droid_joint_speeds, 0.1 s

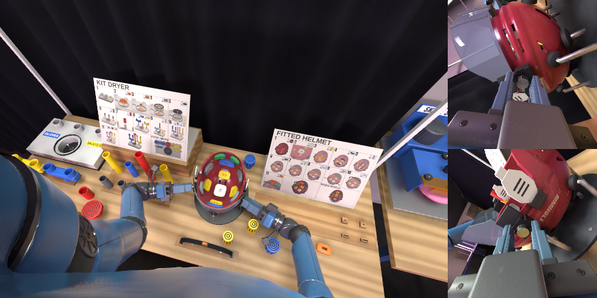R joints -3 -1 55 102 -69 -80, 425 8 129, 35 93 -6, 62 -28 -73, 29. L joints 42 13 42 75 -103 107, 426 247 143, 38 -92 -7, 50 27 -82, 28. Torso joints 837. Base. Head 14 56. Camera 99 18 971, 54 14 -83, 25 -97 0

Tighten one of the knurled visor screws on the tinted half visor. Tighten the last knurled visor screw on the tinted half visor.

[0.00, -0.01, 0.01, 0.00, 0.00, 0.00, 0.98, 0.00, -0.01, 0.02, 0.00, 0.00, 0.01, 0.97, 0.000, 0.000, 0.000, 0.00, 0.00, 0.00]
